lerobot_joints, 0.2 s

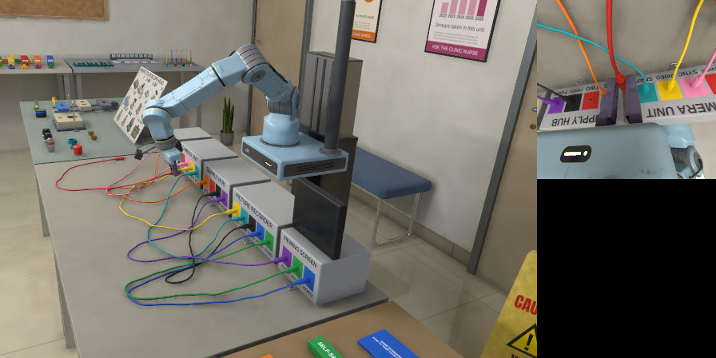R joints -45 61 -47 86 22 83 141, 570 185 80, -25 0 -97, 1 -100 0, 11. Torso joints 559. Base. Camera 1017 1550 630, -47 -80 -37, -87 48 7
{"j1.pos": -44.9, "j2.pos": 60.8, "j3.pos": -47.4, "j4.pos": 85.9, "j5.pos": 21.9, "j6.pos": 83.5, "j7.pos": 140.7, "grip.pos": 16, "t1.pos": 559.2, "forward.pos": 0.0, "left.pos": 0.0, "turn_left.pos": 0.0}

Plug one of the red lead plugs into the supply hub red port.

{"j1.pos": -49.3, "j2.pos": 61.2, "j3.pos": -47.2, "j4.pos": 84.9, "j5.pos": 22.8, "j6.pos": 84.9, "j7.pos": 145.0, "grip.pos": 0, "t1.pos": 559.2, "forward.pos": 0.0, "left.pos": 0.0, "turn_left.pos": 0.0}
